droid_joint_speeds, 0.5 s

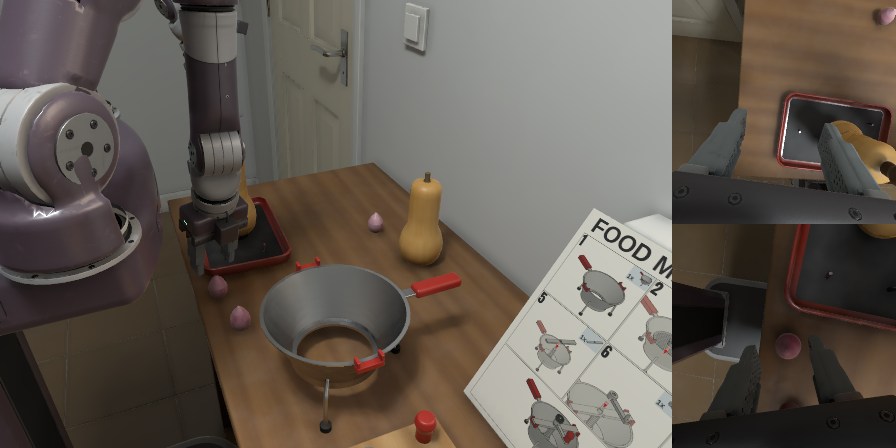R joints -45 34 34 119 130 19 -15, 218 49 78, -10 26 -96, 95 32 -1, 47. L joints 39 15 10 137 75 14 63, 335 347 231, 34 -3 -94, -9 -100 0, 70. Torso joints 761. Base. Camera 138 -673 574, 33 78 -52, 92 -39 0

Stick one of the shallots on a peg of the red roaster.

[-0.01, 0.21, 0.22, -0.33, 0.20, 0.07, -0.20, 0.50, 0.00, 0.00, 0.00, 0.00, 0.00, 0.00, 0.00, 0.25, 0.000, 0.000, 0.000, 0.000]
